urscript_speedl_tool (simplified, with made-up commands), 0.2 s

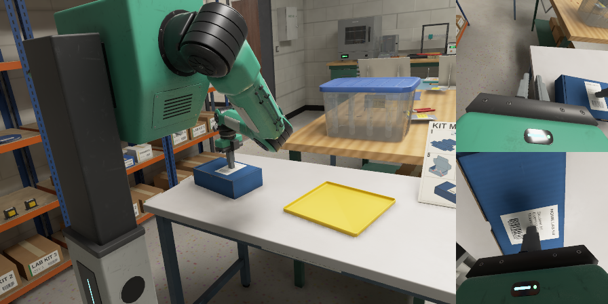R -33 499 1335, 1 100 1, 73 -2 68, 0. L -264 387 1520, 61 56 56, 68 -2 -73, 14. Base. Camera 590, -3 31 95, 100 9 0

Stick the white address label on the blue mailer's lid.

right: speedl(in_tool([0.004, -0.089, -0.067, 0.00, 0.00, 0.00]), a=5)
right: rq_move(254)
left: speedl(in_tool([0.000, -0.002, 0.003, 0.00, 0.00, 0.00]), a=5)
left: rq_move(222)
set_base([0.000, 0.000, 0.00])
